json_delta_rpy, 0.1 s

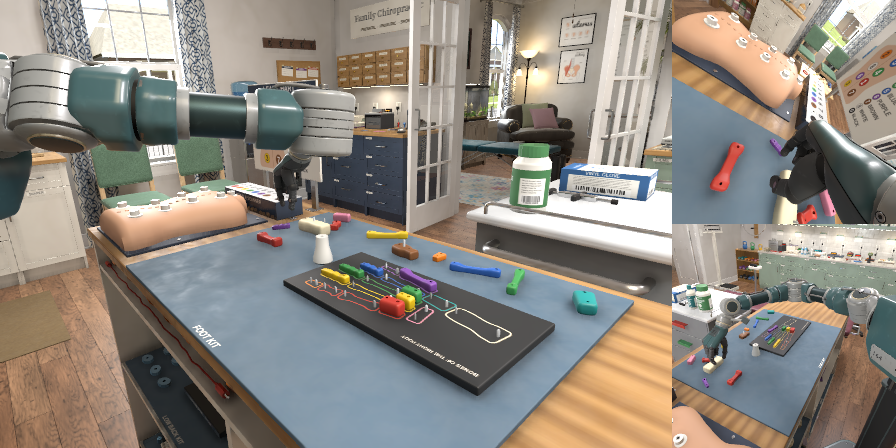R 549 -379 100, -1 2 -100, 83 56 0, 19, tips 15 23 124, 15 70 126, 7 43 74, -10 40 66, -22 39 59. Base. Camera -478 -523 362, 95 2 -30, 1 -100 -4

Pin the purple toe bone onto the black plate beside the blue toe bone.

{"arm": {"position": {"x": 14.1, "y": 8.2, "z": -1.8}, "rotation": {"roll": 0.0, "pitch": 0.0, "yaw": -4.3}, "grip": 0.19}}
